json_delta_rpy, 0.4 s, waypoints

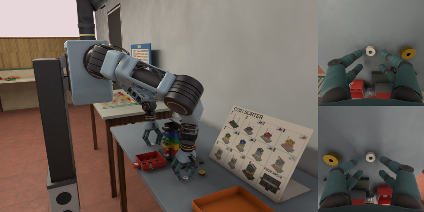R 388 -186 24, 0 21 -98, -100 0 0, 37, tips 19 -27 131, 19 27 131, -19 27 131, -19 -27 131. L 393 182 25, 0 -21 -98, 100 -1 0, 37, tips 19 27 131, 19 -27 131, -19 -27 131, -19 28 131. Base. Camera -63 -978 567, 38 89 -25, 92 -40 -2

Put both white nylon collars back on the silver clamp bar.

{"right": {"position": {"x": 0.0, "y": 0.0, "z": -6.5}, "rotation": {"roll": 0.5, "pitch": -0.2, "yaw": 0.0}, "grip": 0.34, "thumb": {"thumb_x": 0.0, "thumb_y": -0.8, "thumb_z": 0.4}, "index": {"index_x": 0.0, "index_y": 0.2, "index_z": 0.5}, "middle": {"middle_x": 0.0, "middle_y": -0.2, "middle_z": 0.5}, "ring": {"ring_x": 0.0, "ring_y": -0.5, "ring_z": 0.2}}, "left": {"position": {"x": -0.3, "y": -0.3, "z": -7.2}, "rotation": {"roll": 0.6, "pitch": 0.2, "yaw": 0.1}, "grip": 0.33, "thumb": {"thumb_x": 0.0, "thumb_y": 0.5, "thumb_z": 0.6}, "index": {"index_x": 0.0, "index_y": 0.2, "index_z": 0.0}, "middle": {"middle_x": 0.0, "middle_y": 0.0, "middle_z": 0.3}, "ring": {"ring_x": 0.0, "ring_y": 0.0, "ring_z": 0.1}}, "base": {"forward": -0.1, "left": 0.0, "turn_left": 0.0}}
